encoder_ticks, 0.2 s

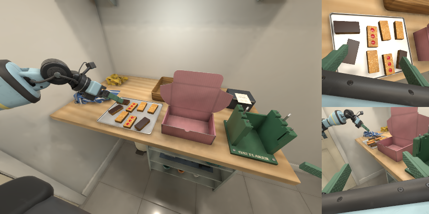R joints 9 46 34 140 123 -55 131, 362 -242 143, 41 91 -7, 91 -41 1, 110. L joints 136 78 -96 110 -82 56 15, 558 360 116, 52 -37 -77, -33 -92 22, 110. Torso joints 312. Base. Head 17 39. Camera 225 25 404, 74 22 -63, 29 -96 0
2149,2572,2431,3644,3447,1425,3535,110,3594,2941,959,3299,1114,2683,2221,110,312,0,0,2048,2239,2495

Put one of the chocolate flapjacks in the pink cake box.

2150,2574,2433,3645,3448,1426,3537,110,3650,2944,904,3297,1061,2706,2204,110,311,0,0,2048,2239,2495
